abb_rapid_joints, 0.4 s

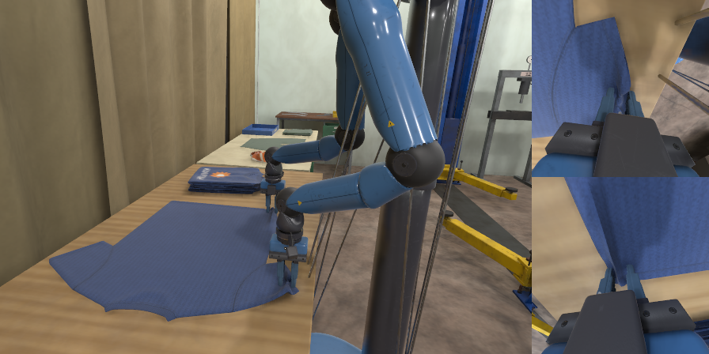R joints 21 -12 88 0 -76 -115, 319 -308 15, 0 0 -100, 100 6 0, 24. L joints -29 -35 102 0 -67 -57, 168 165 15, 0 0 -100, -100 -7 0, 24. Torso joints 831. Base. Camera 47 936 535, 23 -93 -29, -97 -24 2
T_ROB_R: MoveAbsJ [21.2,-12.3,87.8,0.1,-75.6,-114.9], vmax, fine, tool0;
T_ROB_R: g_MoveTo 23.8;
T_ROB_L: MoveAbsJ [-29.2,-34.6,101.6,0.1,-67.2,-57.1], vmax, fine, tool0;
T_ROB_L: g_MoveTo 23.8;
Set_torso [831.4];
Set_base [0.0,0.0,0.0];

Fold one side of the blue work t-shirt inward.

T_ROB_R: MoveAbsJ [20.8,-11.5,86.7,0.1,-75.2,-114.4], vmax, fine, tool0;
T_ROB_R: g_MoveTo 15.8;
T_ROB_L: MoveAbsJ [-27.6,-34.0,101.0,0.0,-66.8,-58.7], vmax, fine, tool0;
T_ROB_L: g_MoveTo 15.0;
Set_base [0.2,0.0,0.0];
